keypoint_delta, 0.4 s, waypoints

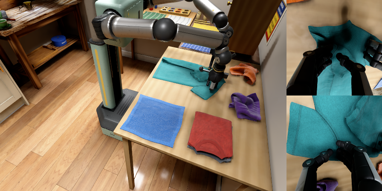R 411 689 785, 8 98 18, 38 -20 90, 8, tips 0 -12 143, 23 14 146, 0 14 147, -23 14 147. L 454 666 922, -8 98 -18, -38 -20 -90, 9, tips 0 14 145, 23 -12 147, 0 -12 147, -23 -12 147. Base. Camera 1508, 0 70 72, 100 -1 0

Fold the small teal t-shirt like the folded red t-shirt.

R501512502497500497502497508t500493504i500500500m500500500r500500499 L501514499499499493503501501t500500500i500500500m500500500r500500500 B500500500
